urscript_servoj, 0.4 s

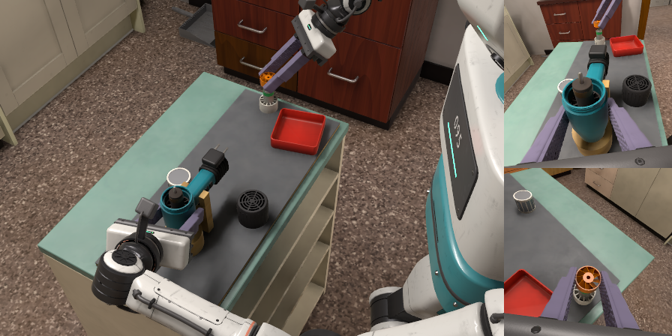R joints 54 104 -82 116 -83 17 -14, 441 -445 875, 67 23 -71, 32 -95 0, 36. L joints 52 4 -27 53 80 -85 105, 562 -54 885, -10 -84 -53, -99 12 0, 59. Torso joints 343. Base. Camera 333 553 1721, 10 -65 -75, -99 -12 -3
servoj([0.9441, 1.8090, -1.4366, 2.0205, -1.4565, 0.3049, -0.2451]) # right
rq_move(183) # right
servoj([0.8995, 0.0697, -0.4747, 0.9307, 1.3972, -1.4848, 1.8273]) # left
rq_move(137) # left
set_torso([0.343])
set_base([0.000, 0.000, 0.0000])

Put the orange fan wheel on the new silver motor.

servoj([0.9336, 1.7981, -1.4431, 2.0140, -1.4727, 0.2906, -0.2360]) # right
rq_move(255) # right
servoj([0.8985, 0.0697, -0.4731, 0.9294, 1.3983, -1.4842, 1.8235]) # left
rq_move(157) # left
set_base([0.000, 0.000, -0.0002])
